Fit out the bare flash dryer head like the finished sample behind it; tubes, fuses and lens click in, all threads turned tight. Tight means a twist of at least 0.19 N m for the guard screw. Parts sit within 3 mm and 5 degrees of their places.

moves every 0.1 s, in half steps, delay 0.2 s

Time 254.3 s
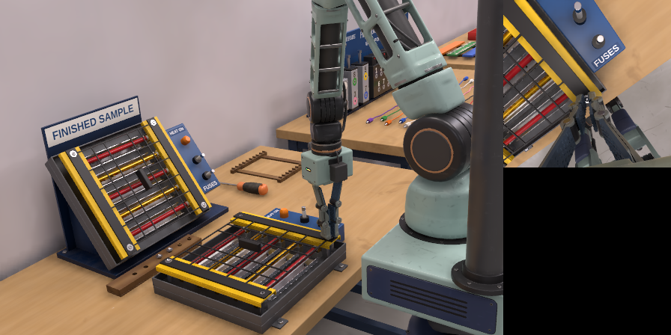C522 R527661551500600500595500531008e532513512

R497510499497614499500
R497510499498614501500
R496510498500616500500
R496510498499614498500
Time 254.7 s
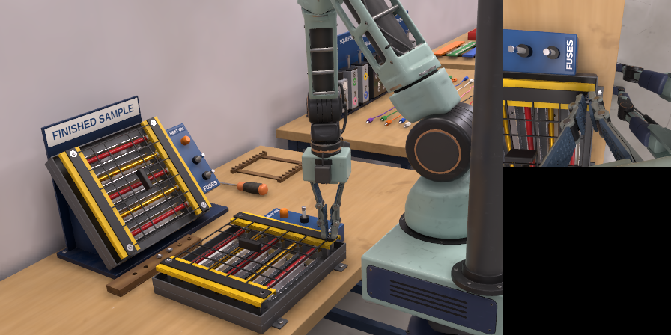C522 R527661551500600500587500451008e525515508

R496510498499614498500
R496510498499614498500e453526482
R496510498500612500500e453528482
R496510498498614501500e453530482
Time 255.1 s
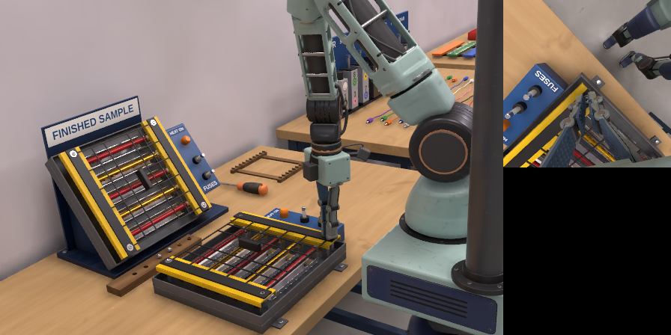C522 R527661551500600500522500403008e517518503

R496510498497616499500e456532482
R496510498499612498500e458532481
R496510498499614498500e458532481
R498510497499614498500e459534483
